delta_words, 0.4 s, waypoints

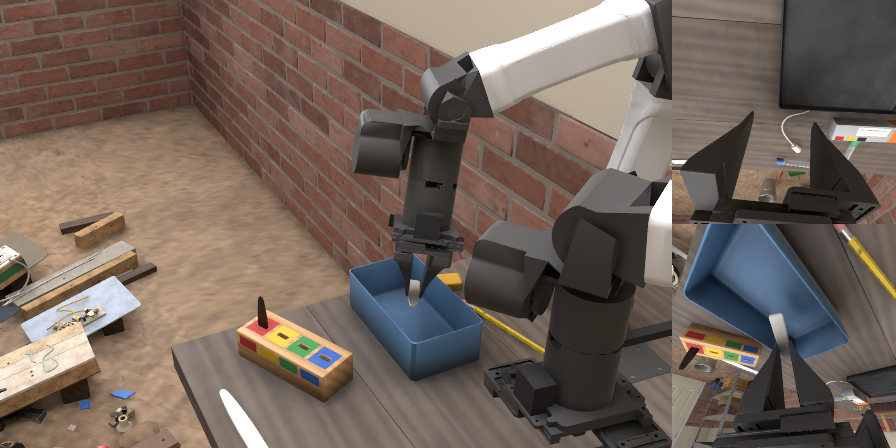R 83 558 810, -15 95 -28, 99 11 -13, 14. L 224 530 502, -2 100 -1, 30 0 -96, 75. Camera 644, -1 50 87, 100 3 0

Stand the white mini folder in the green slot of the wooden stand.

R left 32 up 21 near 10 tipnear 10 cw 27 tipleft 4 close 1 L right 0
